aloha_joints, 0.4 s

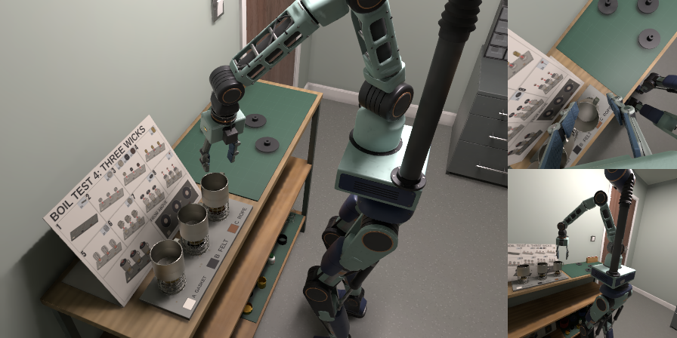R joints -61 21 -24 113 -8 45 81, 411 245 188, 19 -15 -97, -60 -80 0, 66. Torso joints 416. Base. Camera -32 1083 1004, 28 -69 -67, -93 -38 0
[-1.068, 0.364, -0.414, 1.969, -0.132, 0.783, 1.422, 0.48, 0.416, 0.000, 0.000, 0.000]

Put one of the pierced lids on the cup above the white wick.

[-0.894, 0.264, -0.474, 2.185, -0.203, 0.592, 1.186, 0.30, 0.416, 0.000, 0.000, 0.000]
